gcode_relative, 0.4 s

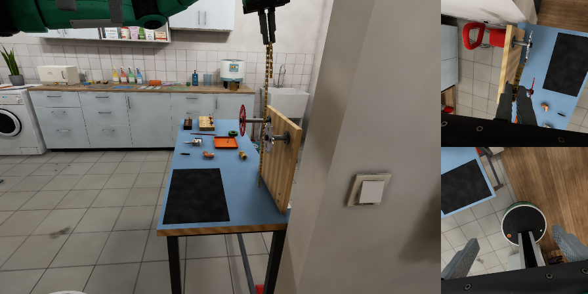R 500 34 1404, 0 0 -100, 0 -100 0, 110. L 794 345 1387, 23 4 -97, -96 -17 -23, 7. Camera 724 -326 1350, -7 91 -40, 100 9 3

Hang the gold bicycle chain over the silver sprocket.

T2 G91 G1 X-5.9 Y-1.9 Z-0.1 A0.0 B0.0 C0.0 S0.1
